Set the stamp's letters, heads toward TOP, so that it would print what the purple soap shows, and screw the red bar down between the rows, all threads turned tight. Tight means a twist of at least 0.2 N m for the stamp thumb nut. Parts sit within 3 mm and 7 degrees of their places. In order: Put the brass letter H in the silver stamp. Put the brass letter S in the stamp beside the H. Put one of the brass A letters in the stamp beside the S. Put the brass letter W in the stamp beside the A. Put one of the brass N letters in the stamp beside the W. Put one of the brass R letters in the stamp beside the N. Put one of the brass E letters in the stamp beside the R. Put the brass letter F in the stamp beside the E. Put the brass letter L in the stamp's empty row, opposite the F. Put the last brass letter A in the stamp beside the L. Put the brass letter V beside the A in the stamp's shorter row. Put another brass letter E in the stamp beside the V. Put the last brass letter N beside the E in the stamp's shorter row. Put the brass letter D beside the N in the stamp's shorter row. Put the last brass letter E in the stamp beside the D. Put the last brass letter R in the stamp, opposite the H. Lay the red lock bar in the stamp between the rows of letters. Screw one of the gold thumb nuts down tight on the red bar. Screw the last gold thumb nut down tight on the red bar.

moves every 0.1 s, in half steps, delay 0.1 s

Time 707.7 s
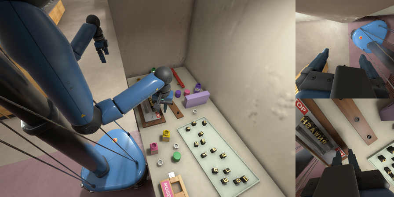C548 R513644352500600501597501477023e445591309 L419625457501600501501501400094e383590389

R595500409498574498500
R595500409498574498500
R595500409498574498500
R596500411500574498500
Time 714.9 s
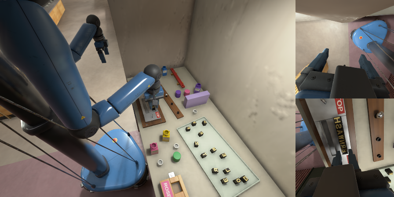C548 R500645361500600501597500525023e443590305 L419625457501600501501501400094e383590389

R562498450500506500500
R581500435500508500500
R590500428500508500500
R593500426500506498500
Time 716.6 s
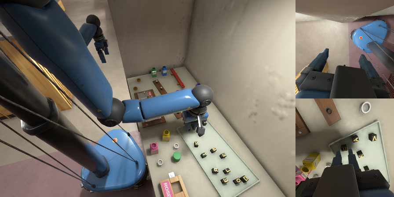C548 R542647328500600500599500513023e463591315 L419625457501600501501501400094e383590389

R500522502
R500520500
R500514500500500500477
R500508500
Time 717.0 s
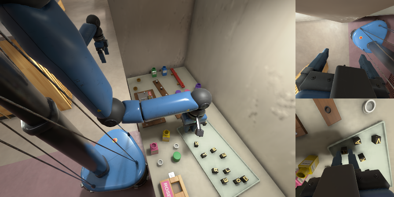C548 R542652328500600500599500514023e463590315 L419625457501600501501501400094e383590389

hold
hold
R500498500
R500492500
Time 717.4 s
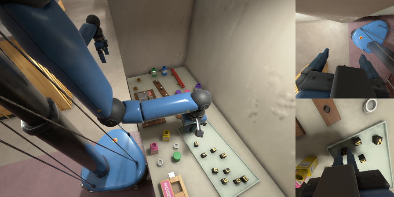C548 R542653328500600500599500514017e463590315 L419625457501600501501501400094e383590389

R500482500
R498466500
R496452502
R487454508500498500500
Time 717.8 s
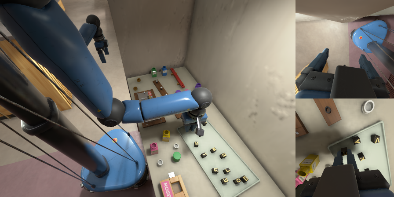C548 R542649328500600500599500514017e463591315 L419625457501600501501501400094e383590389

R474466517
R450484535500496500500
R428496551500494500500
R411500564500492500500
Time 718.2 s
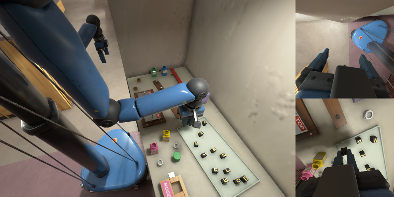C548 R536641332500600500599500515017e458591315 L419625457501600501501501400094e383590389

R402498569500492500500
R400500569502494500500
R404500567502494502500
R420502554500494502500
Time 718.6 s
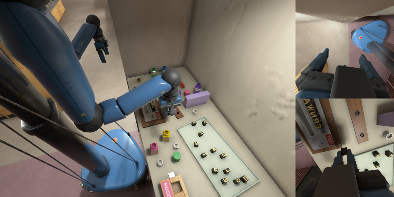C548 R515641347501600499598499521017e445591310 L419625457501600501501501400094e383590389

R439506542500494502500
R463516527502496502500
R484528514
R495528505
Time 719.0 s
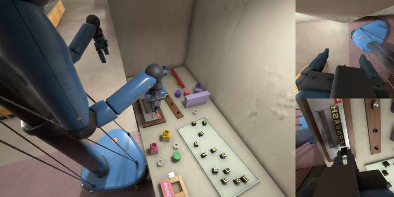C548 R502643356500600500597500525017e441590304 L419625457501600501501501400094e383590389

R498520500
R500510500
hold
hold
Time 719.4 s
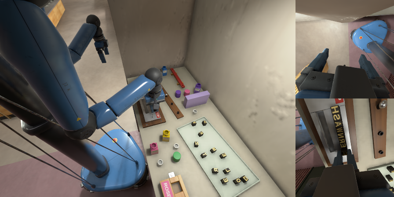C548 R501648357500600500597500525017e441590304 L419625457501600501501501400094e383590389

hold
R500500502
R499502504
R499506506
R499508504
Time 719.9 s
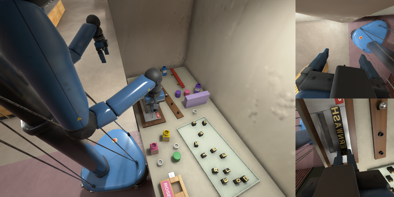C548 R501648358500600500597500525017e441590304 L419625457501600501501501400094e383590389

R498508500
R500510498
R500510498
R500506500
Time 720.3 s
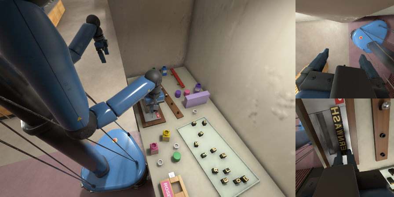C548 R501650358500600500597500525017e441590304 L419625457501600501501501400094e383590389

R500504500
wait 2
R500500500500500500510
R500500500500500500506
hold
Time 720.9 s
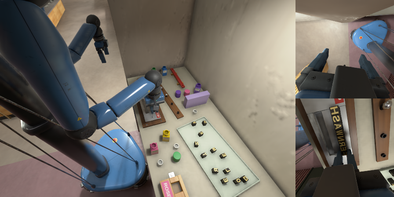C548 R501651358500600500597500525017e441590304 L419625457501600501501501400094e383590389

hold
hold
hold
R500494500
R500486500
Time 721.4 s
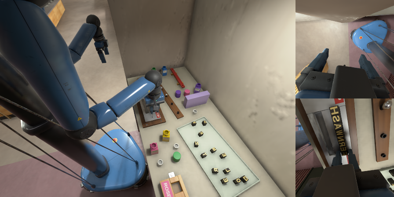C548 R501651358500600500597500525023e441590304 L419625457501600501501501400094e383590389

R500476498
R502468498
R512470486500498500500
R530484470
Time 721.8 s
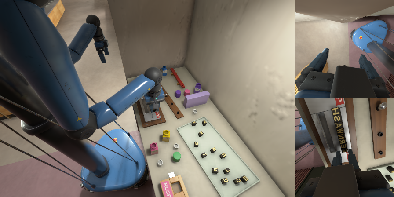C548 R501646358500600500597500525023e441590304 L419625457501600501501501400094e383590389

R550496449
R568500429498498500500
R580500415
R587498410500498500500
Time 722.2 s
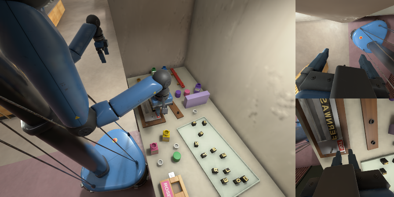C548 R511644347500600500596500526023e441591308 L419625457501600501501501400094e383590389

R589500408500496498500
R589500406
R589498406498498498500
R589498406498498500500
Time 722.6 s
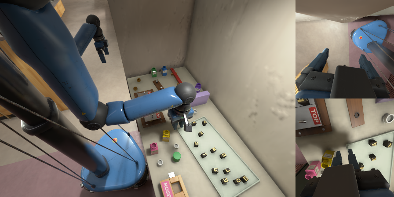C548 R530644327500600501596500528023e451591313 L419625457501600501501501400094e383590389

R589500406498498500500
R591500406498498498500
R591498408498498498500
R589498410
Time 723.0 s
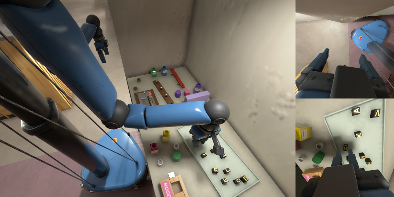C548 R549644306500600501596500530023e470589312 L419625457501600501501501400094e383590389

R580500417498498498500
R566502429500496498500
R548506450
R527512474
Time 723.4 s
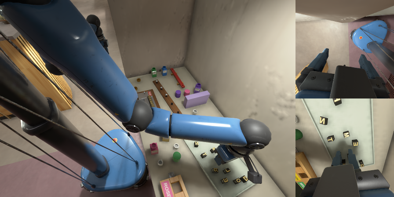C548 R566645288500600501595500531023e488583305 L419625457501600501501501400094e383590389

R511512491
R504504498498500500500
hold
hold
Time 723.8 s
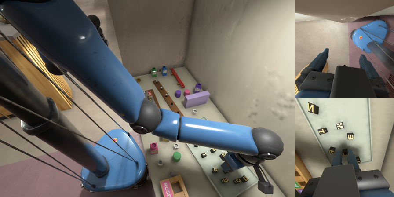C548 R570647284500600500595500532023e493581303 L419625457501600501501501400094e383590389

hold
R500506500500498500500
R498514500500496500500
R498518500
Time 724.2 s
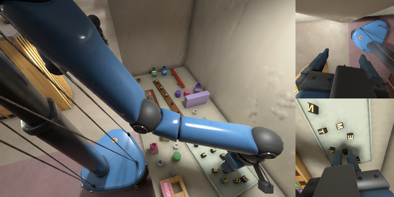C548 R570647285500600500595500532023e493581303 L419625457501600501501501400094e383590389

R500520500
R500520500
R500516500500500498477
hold
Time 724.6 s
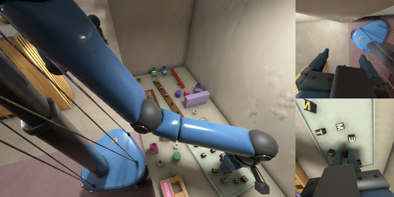C548 R570652285500600500594500533023e493581303 L419625457501600501501501400094e383590389

R500502500500500500500
hold
R500498500
R500492500
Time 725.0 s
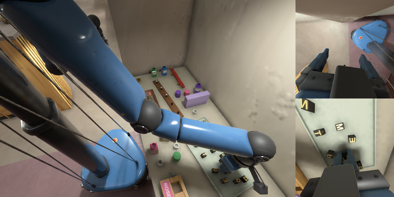C548 R570653285500600500594500533017e493581303 L419625457501600501501501400094e383590389

R500484500
R498464500
R494446503
R484440514
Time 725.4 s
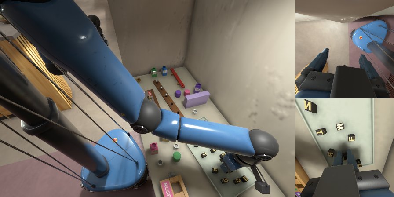C548 R570649285500600500594500533017e492581304 L419625457501600501501501400094e383590389

R469448528
R448468549500502502500
R430488567500504502500
R415498579
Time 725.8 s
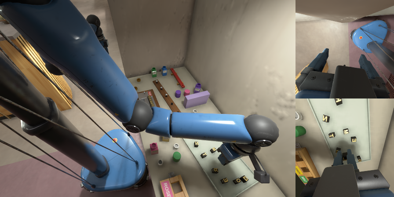C548 R563638291500600500594500533017e485585307 L419625457501600501501501400094e383590389

R408500584502502500500
R408500586502502500500
R408500586
R408502586500502502500
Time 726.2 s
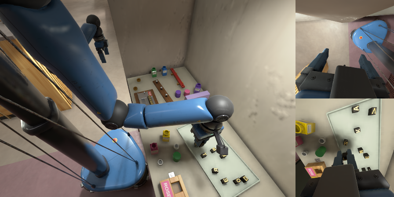C548 R544638309501600500595499531017e465590313 L419625457501600501501501400094e383590389

R408502586500504502500
R408502586
R408502586502502500500
R408502586502504500500
